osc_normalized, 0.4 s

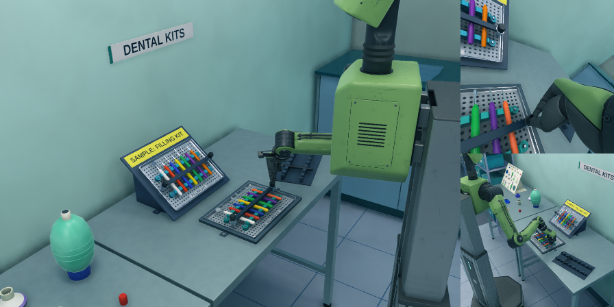R 368 -418 70, 1 -1 -100, 44 -90 1, 0, tips 15 39 124, 16 56 126, 6 43 74, -10 40 66. Base. Camera 48 1013 917, 28 -85 -45, -95 -30 -4

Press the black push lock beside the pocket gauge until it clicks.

[-0.016, -0.024, -0.049, 0.000, 0.000, 0.000, 0.99, 0.000, 0.000, 0.000, 0.000, 0.000, 0.000, 0.000, 0.000, 0.000, 0.000, 0.000, 0.000, 0.000, 0.000, 0.000]
